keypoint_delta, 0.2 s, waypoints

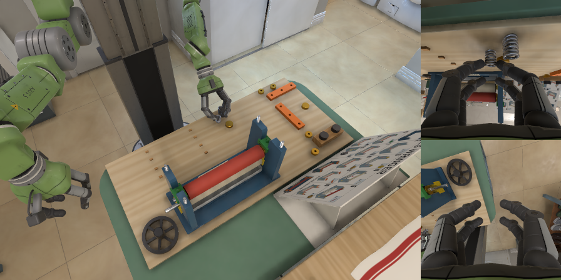R -323 537 197, 0 100 0, -94 0 -33, 33, tips 18 -25 147, 18 24 146, -18 24 147, -18 -24 146. L 15 744 600, 30 68 -67, 91 0 42, 19, tips 18 16 147, 18 -19 147, -18 -17 146, -18 17 146. Base. Camera 800, -2 83 55, 100 3 0

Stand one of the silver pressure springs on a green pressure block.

R500500500496500498505500501t500500500i500500500m500500500r500500500 L500500500496500498504500502t500497498i500505498m500503499r500497499 B500500500
